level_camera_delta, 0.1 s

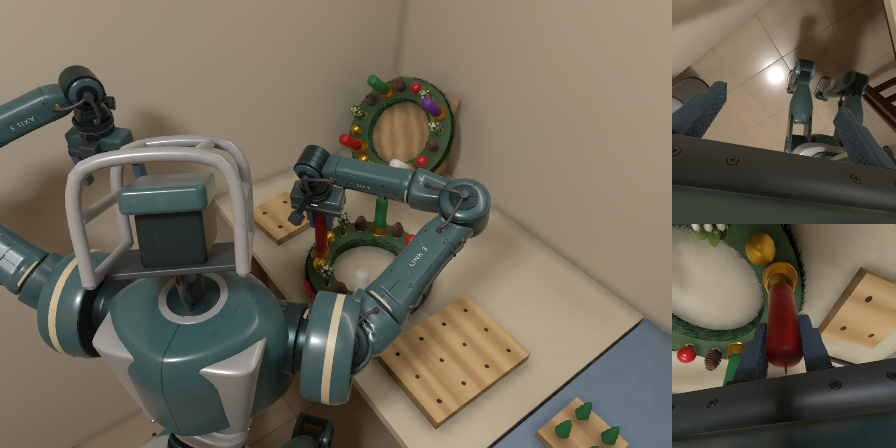R -17 780 834, 7 97 24, -96 1 27, 29. L -432 632 787, 0 100 0, 98 0 -18, 110. Base. Camera 1716, 1 68 73, 100 -2 0

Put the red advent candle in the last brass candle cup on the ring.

R500505499500500500497 L500500500 B500500500
